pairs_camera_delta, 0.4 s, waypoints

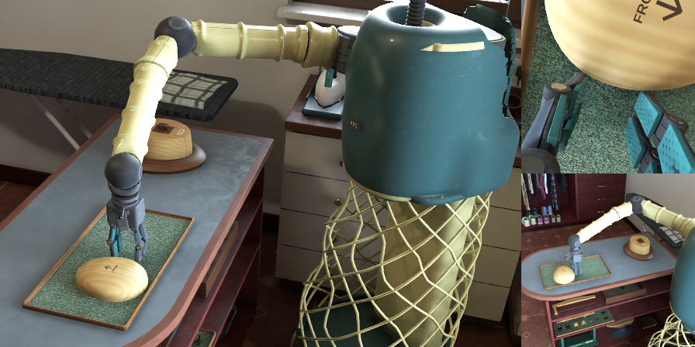R -333 193 1799, -4 86 50, -97 -15 17, 50. Base. Camera 1917, 5 -87 -50

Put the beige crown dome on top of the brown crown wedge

position x=-16 y=+25 z=-45 rotation rx=-0.2 ry=-0.2 rz=+0.3 | base forward=+0 left=+0 turn_left=+0.0
